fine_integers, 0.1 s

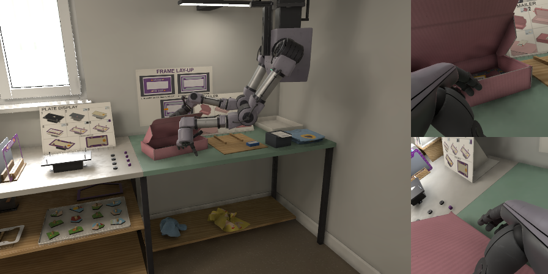R 636 -173 135, 18 79 -59, 83 -44 -34, 96, tips 17 -11 123, 26 104 125, 5 104 125, -16 105 122, -39 99 105. L 511 26 50, -30 -46 -84, -51 82 -26, 90, tips 15 6 124, 25 -100 125, 5 -100 125, -15 -99 122, -38 -96 106. Base. Camera 419 1666 610, 1 -96 -29, -100 0 -2
63571,-17287,13516,-20708,-10160,-7374,9600,1700,-1128,12316,2580,10428,12462,500,10434,12503,-1596,10466,12205,-3910,9921,10472,51072,2638,5048,6463,-25862,5393,9041,1478,575,12427,2534,-9958,12542,500,-9975,12534,-1548,-9938,12212,-3834,-9571,10643,0,0,0

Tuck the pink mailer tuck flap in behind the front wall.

63372,-17300,10975,-20991,-10504,-7491,9600,1400,-928,12316,2593,10385,12454,500,10467,12474,-1598,10387,12202,-3962,9991,10433,49617,5377,6735,6641,-25719,4695,8996,1490,540,12428,2531,-9878,12543,500,-9961,12520,-1552,-9881,12208,-3844,-9679,10594,8,17,2
